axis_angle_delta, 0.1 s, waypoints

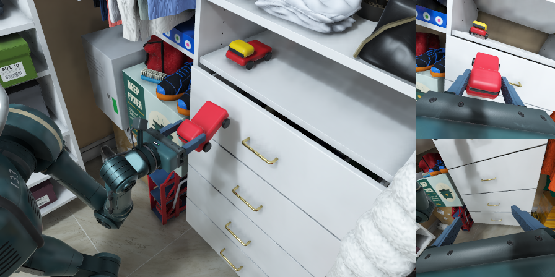R 425 -58 731, 43 86 -26, 89 -45 0, 110. L 448 261 980, 64 77 -6, 77 -64 5, 66. Camera 481 -312 1508, 2 72 -69, 100 4 7

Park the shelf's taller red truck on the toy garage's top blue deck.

right position: 0.0 0.0 -0.1
left position: -2.5 0.2 -10.6; rotation: -0.78 0.62 0.10 7.6; gripper: 5.6
